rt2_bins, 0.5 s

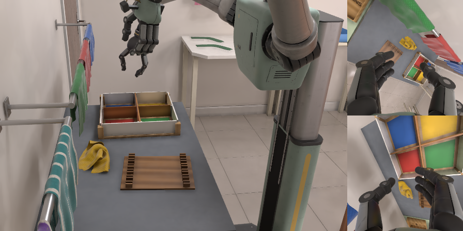R 511 -341 270, 29 -2 -96, -94 19 -29, 44, tips 0 -32 145, 23 30 146, 0 30 147, -23 30 147. L 521 116 508, 34 -19 -92, 47 -81 34, 58, tips 0 43 145, 23 -32 147, 0 -32 147, -23 -32 147. Base. Camera 571 1188 800, -15 -89 -44, -99 15 3

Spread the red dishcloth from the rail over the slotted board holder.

0 157 158 167 122 91 138 166 128 128 128 128 128 128 128 128 128 128 128 128 154 101 113 101 106 179 160 128 124 128 128 129 128 128 129 128 128 129 128 128 128 128
